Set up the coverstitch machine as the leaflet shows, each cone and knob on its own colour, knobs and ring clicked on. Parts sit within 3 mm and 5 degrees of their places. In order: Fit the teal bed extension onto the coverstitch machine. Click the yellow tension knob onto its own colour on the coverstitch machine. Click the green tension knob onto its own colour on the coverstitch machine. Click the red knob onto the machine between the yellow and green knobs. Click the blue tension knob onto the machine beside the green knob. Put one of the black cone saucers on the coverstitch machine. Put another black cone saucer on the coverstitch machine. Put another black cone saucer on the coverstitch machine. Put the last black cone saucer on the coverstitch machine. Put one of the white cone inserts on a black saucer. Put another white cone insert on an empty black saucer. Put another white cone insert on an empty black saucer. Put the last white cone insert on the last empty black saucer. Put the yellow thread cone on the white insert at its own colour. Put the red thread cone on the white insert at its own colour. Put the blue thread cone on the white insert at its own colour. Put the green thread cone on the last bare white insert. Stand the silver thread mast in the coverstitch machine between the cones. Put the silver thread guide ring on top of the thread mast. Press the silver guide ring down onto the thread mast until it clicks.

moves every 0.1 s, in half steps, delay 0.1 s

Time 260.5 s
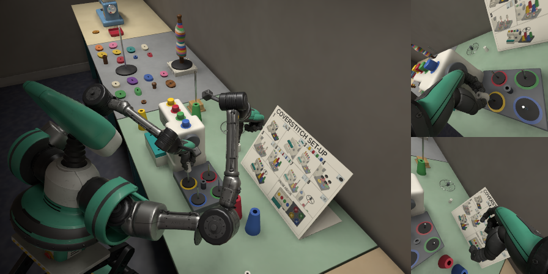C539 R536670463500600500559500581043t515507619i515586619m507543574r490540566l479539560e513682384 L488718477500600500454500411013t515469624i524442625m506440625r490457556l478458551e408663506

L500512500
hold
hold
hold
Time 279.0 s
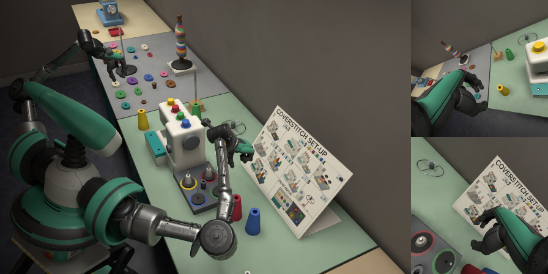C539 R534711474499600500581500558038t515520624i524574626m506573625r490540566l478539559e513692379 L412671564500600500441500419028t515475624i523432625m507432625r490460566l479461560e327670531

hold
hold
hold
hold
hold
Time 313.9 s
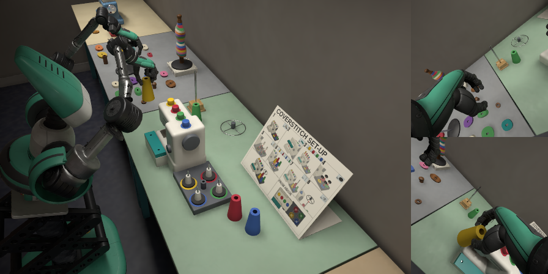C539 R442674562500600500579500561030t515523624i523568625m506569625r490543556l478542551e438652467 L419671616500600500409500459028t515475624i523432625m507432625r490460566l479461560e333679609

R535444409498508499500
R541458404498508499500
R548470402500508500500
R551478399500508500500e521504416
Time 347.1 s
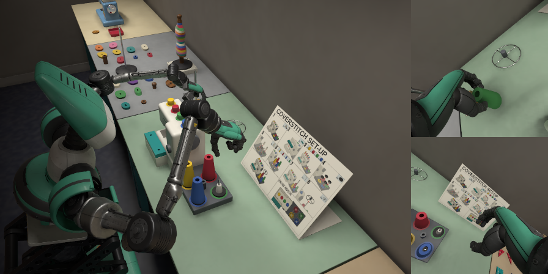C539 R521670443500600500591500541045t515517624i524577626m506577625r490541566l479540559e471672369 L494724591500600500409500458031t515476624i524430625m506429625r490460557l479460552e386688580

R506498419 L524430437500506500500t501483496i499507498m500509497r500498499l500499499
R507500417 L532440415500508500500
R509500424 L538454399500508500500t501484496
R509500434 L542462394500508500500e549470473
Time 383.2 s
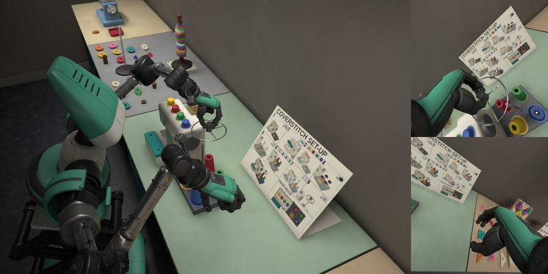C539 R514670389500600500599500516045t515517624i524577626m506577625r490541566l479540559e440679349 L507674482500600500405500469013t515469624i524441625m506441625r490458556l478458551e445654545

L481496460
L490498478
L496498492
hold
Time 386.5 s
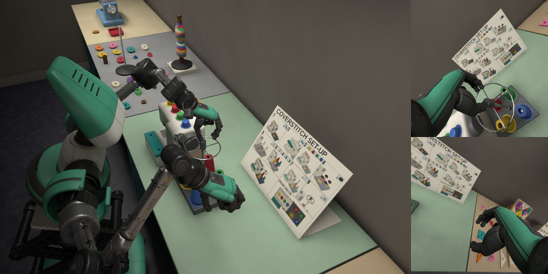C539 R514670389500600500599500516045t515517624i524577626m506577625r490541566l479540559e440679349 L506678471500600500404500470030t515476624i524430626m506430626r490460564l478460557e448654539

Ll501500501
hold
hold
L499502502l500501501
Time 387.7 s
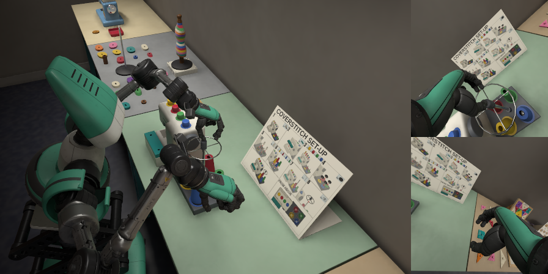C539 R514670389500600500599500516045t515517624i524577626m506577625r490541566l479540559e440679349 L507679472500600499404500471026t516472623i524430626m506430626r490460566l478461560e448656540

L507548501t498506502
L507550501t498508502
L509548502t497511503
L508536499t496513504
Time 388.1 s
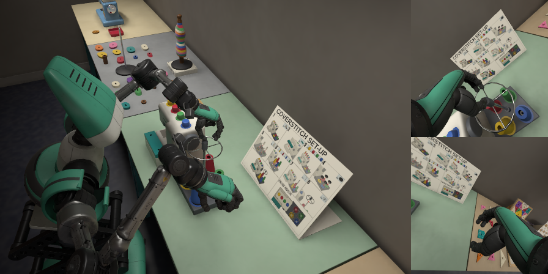C539 R513669389500600500599500516045t515517624i524577626m506577625r490541566l479540559e440679349 L507680472501600498404500471023t517468622i524430626m506430626r490460566l478461560e449657541

L507526501t496514504
L506518500t496515504
L503514500t496514503
L500512500e496492499
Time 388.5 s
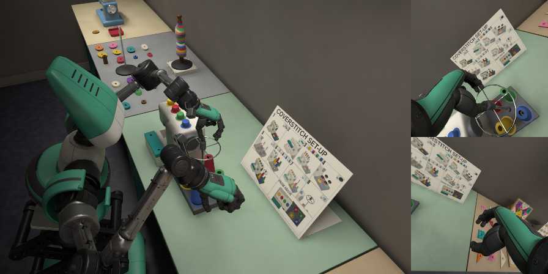C539 R514670389500600500599500516045t515517624i524577626m506577625r490541566l479540559e440679349 L508679472499600498404499471033t515479625i524430626m506430626r490460566l478461560e449656540

L500512500
L500510500t499502501
L500508500t499500500
L500506500t499498500
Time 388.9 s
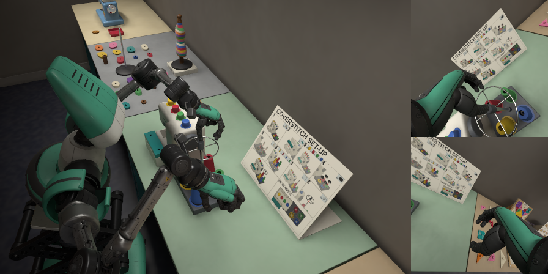C539 R514670389500600500599500516045t515517624i524577626m506577625r490541566l479540559e440679349 L508679472499600499404499471037t513483626i524430626m506430626r490460566l478461560e448655540

L500504500t500497500
L500498500t500497500
L500494500t501496499
Lt501496499
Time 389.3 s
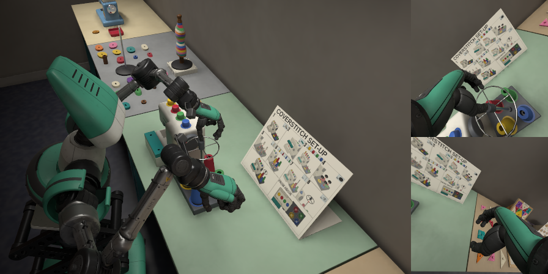C539 R514670389500600500599500516045t515517624i524577626m506577625r490541566l479540559e440679349 L507679472499600500404499471034t513480626i524430626m506430626r490460566l478461560e448655540

Lt501497499
Lt501498499
hold
L500500500
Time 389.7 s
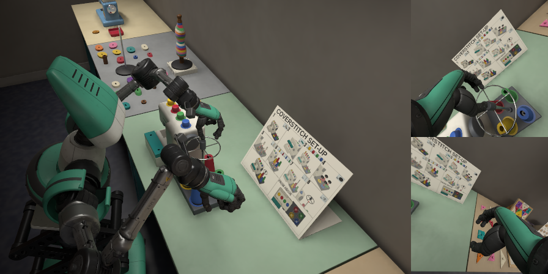C539 R514670389500600500599500516045t515517624i524577626m506577625r490541566l479540559e440679349 L508678472500600500404500471030t514476624i524430626m506430626r490460566l478461560e448655540

hold
hold
hold
hold
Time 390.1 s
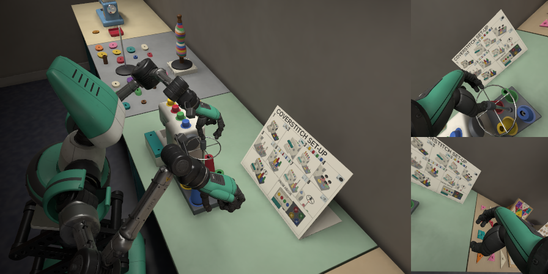C539 R514670389500600500599500516045t515517624i524577626m506577625r490541566l479540559e440679349 L508678472500600500404500471030t515475624i524430626m506430626r490460566l478461560e448655539

L497490500t500506500i500495499m500495499
L493478502t500511500i500489499m500489499
L484466507t500514501i500486500m500486500
L474462512t500511500
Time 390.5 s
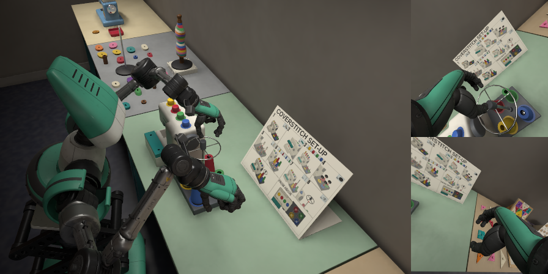C539 R514670389500600500599500516045t515517624i524577626m506577625r490541566l479540559e440679349 L507676472500600500404500471039t515480624i524426625m506426625r490460566l478461560e447654539

L460458519m500495500
L449456523
L448456524
L454460521
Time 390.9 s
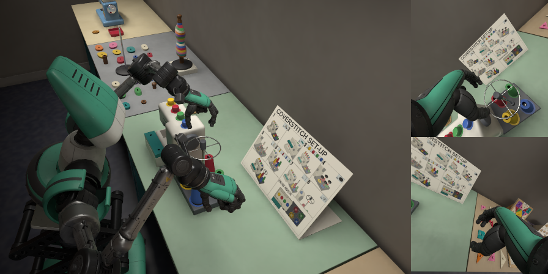C539 R514670389500600500599500516045t515517624i524577626m506577625r490541566l479540559e440679349 L500668475500600500404500471059t515491624i524416626m506416625r490460566l478461560e444651542

L463468519
L471476512e483486511
L484486507
hold
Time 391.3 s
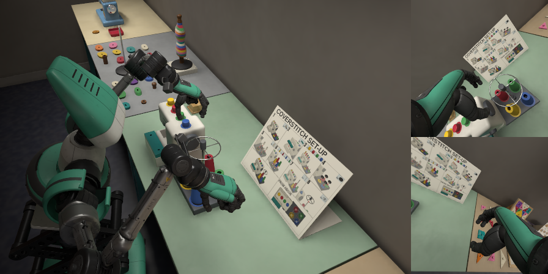C539 R514670389500600500599500516045t515517624i524577626m506577625r490541566l479540559e440679349 L492661479500600500404500471060t515491624i524416626m506416625r490460566l478461560e440648546

hold
hold
hold
hold
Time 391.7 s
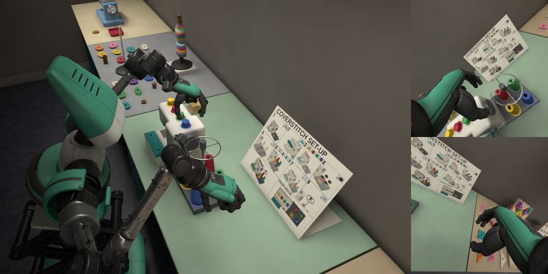C539 R514670389500600500599500516045t515517624i524577626m506577625r490541566l479540559e440679349 L491660479500600500404500471060t515491624i524416626m506416625r490460566l478461560e440648546

hold
hold
hold
hold
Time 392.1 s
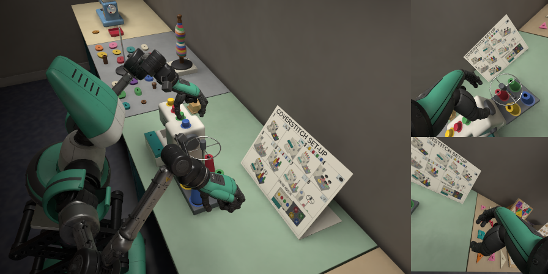C539 R514670389500600500599500516045t515517624i524577626m506577625r490541566l479540559e440679349 L491660479500600500404500471060t515491624i524416626m506416625r490460566l478461560e440648546

hold
hold
hold
hold
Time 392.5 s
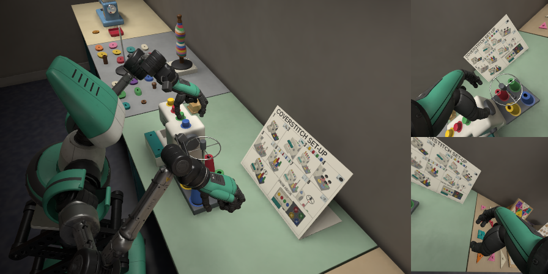C539 R514670389500600500599500516045t515517624i524577626m506577625r490541566l479540559e440679349 L491660479500600500404500471060t515491624i524416626m506416625r490460566l478461560e440648546

done
